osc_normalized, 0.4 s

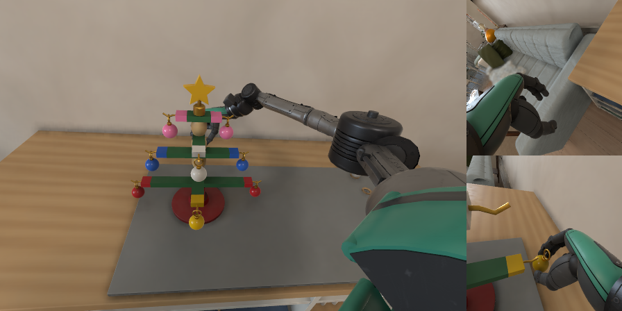R 648 -393 131, 2 38 -93, 95 28 14, 27, tips 14 25 124, 23 67 125, 6 67 125, -10 42 57, -22 42 52. L 520 363 185, 0 1 -100, -88 -47 0, 48, tips 15 -15 124, 24 -78 125, 6 -78 125, -10 -40 66, -21 -39 60. Base. Head -40 30. Camera 138 -58 524, 58 -56 -59, -64 -77 10

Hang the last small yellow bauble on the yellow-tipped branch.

[-0.088, 0.053, -0.024, -0.001, 0.001, 0.014, 0.75, 0.000, 0.000, 0.000, 0.000, 0.000, 0.000, 0.000, 0.000, 0.000, 0.000, 0.000, 0.000, 0.000, 0.000, 0.000, 0.000, 0.000, 0.000, 0.000, 0.000, 0.000, 0.00, 0.000, 0.000, 0.000, 0.000, 0.000, 0.000, 0.000, 0.000, 0.000, 0.000, 0.000, 0.000, 0.000, 0.000, 0.000, 0.000, 0.000, 0.000, 0.000, 0.000]
